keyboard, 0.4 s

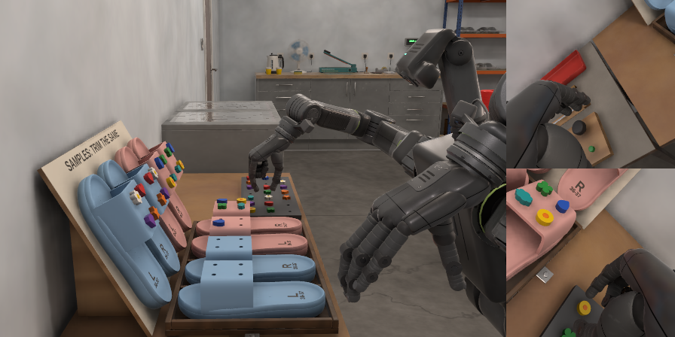R 30 355 1248, 0 100 -1, -98 0 -19, 16, tips 14 25 124, 15 69 126, 6 43 74, -10 40 66, -21 39 59. L 162 247 493, 0 100 0, 100 0 2, 96, tips 15 12 123, 21 -106 124, 4 -106 125, -13 -107 122, -28 -104 102. Base. Camera 432, 0 24 97, 100 0 0

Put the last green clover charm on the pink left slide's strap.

R> d13 f49 w20 e5 L> d1
